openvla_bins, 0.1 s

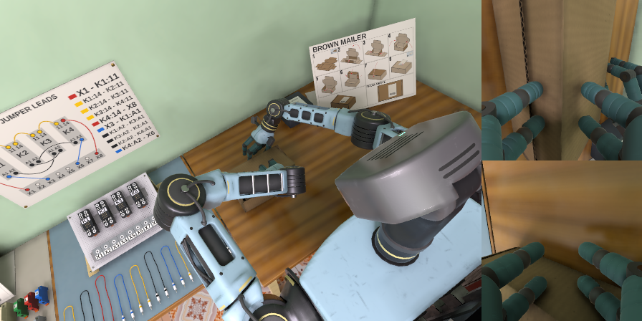R 46 -20 1071, -39 73 57, 78 -7 62, 30, tips 19 -23 131, 19 23 131, -19 23 132, -19 -23 131. L 99 56 926, -16 2 99, -46 -89 -5, 34, tips 19 25 131, 19 -25 132, -19 -25 131, -19 25 131. Base. Camera 888, -18 -59 -79

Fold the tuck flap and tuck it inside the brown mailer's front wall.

128 128 128 128 128 128 69 128 128 128 128 128 128 128 128 128 128 128 128 128 129 129 123 131 128 75 128 128 128 128 128 128 128 128 128 128 128 128 128 128 128
